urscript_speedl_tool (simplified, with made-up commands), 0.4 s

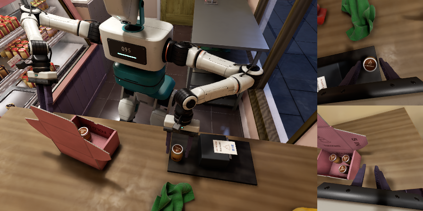R -482 621 554, -1 84 -54, -89 24 38, 32. L 86 707 401, -5 97 -23, -97 0 23, 68. Base. Camera 767, 1 73 69, 100 -1 0

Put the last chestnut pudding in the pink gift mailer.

right: speedl(in_tool([0.000, 0.000, 0.000, 0.00, 0.00, 0.00]), a=5)
right: rq_move(191)
left: speedl(in_tool([0.000, 0.000, 0.001, 0.00, 0.00, 0.00]), a=5)
left: rq_move(183)
set_base([0.000, 0.000, 0.000])
